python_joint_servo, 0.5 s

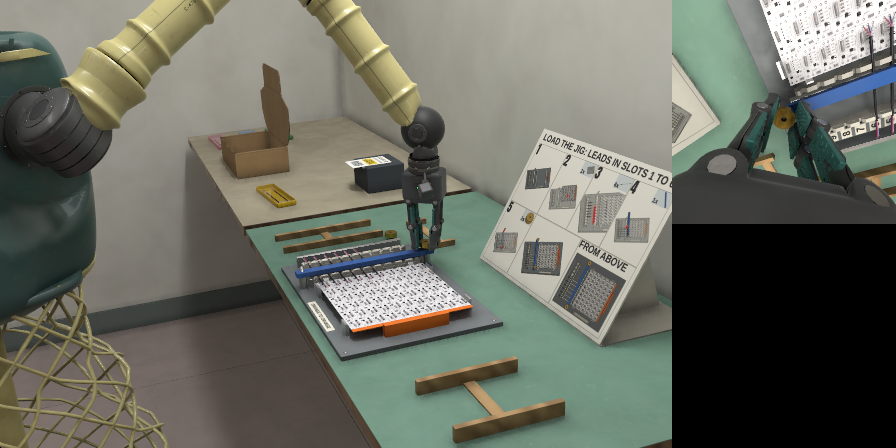R joints 130 10 -38 105 -139 36 -89, 611 -609 69, 0 0 -100, -36 93 0, 24. Torso joints 602. Base. Camera -597 -1501 642, 68 65 -33, 67 -74 -7
arm.servo_j([2.269, 0.178, -0.666, 1.829, -2.429, 0.625, -1.561])
arm.gripper.move(0.024)
torso.move(0.602)
base.move(0.000, 0.000, 0.000)

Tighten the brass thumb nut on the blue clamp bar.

arm.servo_j([2.123, 0.019, -0.833, 1.829, -2.099, 0.799, -0.612])
arm.gripper.move(0.014)
